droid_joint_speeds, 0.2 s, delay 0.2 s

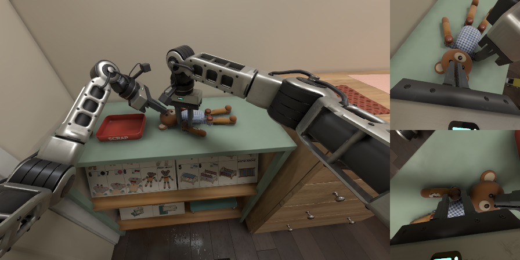R joints 84 4 -79 58 -101 96 -105, 533 -3 39, 0 0 -100, 37 93 0, 30. L joints 54 15 -24 72 -115 90 -46, 586 77 57, 19 -64 -74, -96 -28 -1, 5. Torso joints 343. Base. Camera 121 -7 372, 73 -6 -68, -8 -100 0

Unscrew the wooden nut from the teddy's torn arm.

[0.01, 0.00, -0.01, -0.01, 0.01, -0.01, 0.17, 0.82, 0.00, 0.00, 0.00, 0.00, 0.00, 0.00, 0.00, 0.93, 0.000, 0.000, 0.000, 0.00]
